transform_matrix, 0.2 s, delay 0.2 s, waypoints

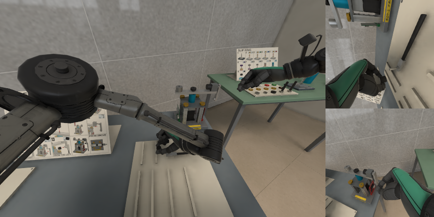R 671 -275 1005, -14 69 -71, 98 21 2, 0, tips 8 47 122, 17 48 124, 6 45 63, -10 43 56, -22 42 51. L 464 63 833, -13 74 -66, -99 -17 1, 6, tips 15 -33 124, 16 -62 125, 7 -44 65, -10 -41 58, -22 -41 53. Base. Head 6 21. Camera 203 9 1209, 81 10 -57, 10 -99 -3
right matrix: -0.164 0.977 -0.136 0.671 0.692 0.212 0.690 -0.275 0.703 0.019 -0.711 1.005; gripper: 0.000; thumb: 0.008 0.047 0.122; index: 0.017 0.048 0.124; middle: 0.006 0.045 0.063; ring: -0.010 0.043 0.056; little: -0.022 0.042 0.051
left matrix: 0.104 -0.986 -0.133 0.464 -0.649 -0.168 0.742 0.063 -0.754 0.009 -0.657 0.833; gripper: 0.006; thumb: 0.015 -0.033 0.124; index: 0.016 -0.062 0.125; middle: 0.007 -0.044 0.065; ring: -0.010 -0.041 0.058; little: -0.022 -0.041 0.053
base: 0.000 0.000 0.000
head: 0.107 0.362

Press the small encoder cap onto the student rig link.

right matrix: -0.374 0.892 -0.255 0.636 0.626 0.445 0.640 -0.258 0.684 0.079 -0.725 0.992; gripper: 0.016; thumb: 0.015 0.025 0.124; index: 0.016 0.068 0.125; middle: 0.006 0.044 0.072; ring: -0.010 0.041 0.062; little: -0.021 0.039 0.058
left matrix: 0.064 -0.993 -0.095 0.465 -0.810 -0.107 0.576 0.097 -0.583 0.040 -0.812 0.862; gripper: 0.000; thumb: 0.016 -0.039 0.122; index: 0.016 -0.056 0.123; middle: 0.006 -0.044 0.066; ring: -0.010 -0.042 0.058; little: -0.021 -0.041 0.053
